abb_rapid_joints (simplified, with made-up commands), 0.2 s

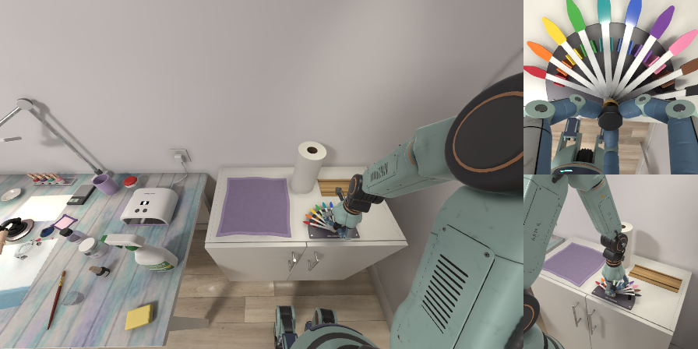R joints 9 20 127 3 23 99, 353 -58 51, 0 0 -100, -36 -93 0, 22, tips 0 -20 132, 17 9 132, -15 10 132. Torso joints 253. Base. Camera 51 215 697, 65 4 -76, 6 -100 0
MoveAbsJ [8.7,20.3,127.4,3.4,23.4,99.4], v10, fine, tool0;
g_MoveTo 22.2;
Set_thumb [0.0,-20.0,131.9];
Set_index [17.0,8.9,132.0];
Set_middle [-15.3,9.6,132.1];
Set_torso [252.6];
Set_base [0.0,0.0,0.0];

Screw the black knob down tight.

MoveAbsJ [8.6,20.0,127.6,3.3,23.4,121.2], v10, fine, tool0;
g_MoveTo 7.6;
Set_thumb [0.0,-13.8,128.5];
Set_index [7.6,4.3,126.5];
Set_middle [-6.8,3.0,126.1];
Set_base [0.0,0.1,0.0];
